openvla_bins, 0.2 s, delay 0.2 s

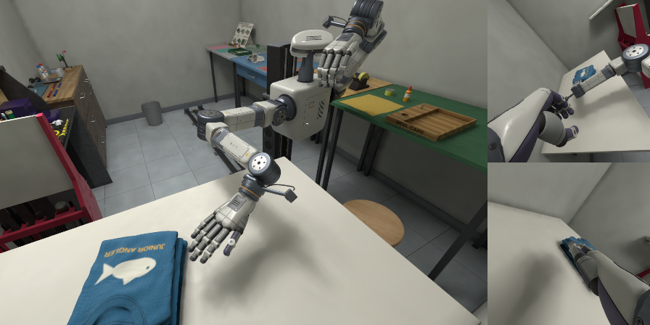R -36 218 597, -16 93 33, -67 14 -73, 30, tips 55 104 74, 27 143 97, 5 153 102, -18 145 98, -40 123 85. L 244 -236 687, -12 90 41, 69 -22 69, 22, tips 15 -28 124, 21 -66 125, 4 -65 125, -13 -67 121, -28 -68 109. Base. Camera 1362, -5 -81 -58

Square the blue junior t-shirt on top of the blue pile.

130 136 134 126 126 125 78 128 128 128 128 128 128 128 128 128 128 128 128 128 128 128 128 128 128 128 128 128 61 128 128 128 128 128 128 128 128 128 128 128 128 128 128 128 128 128 128
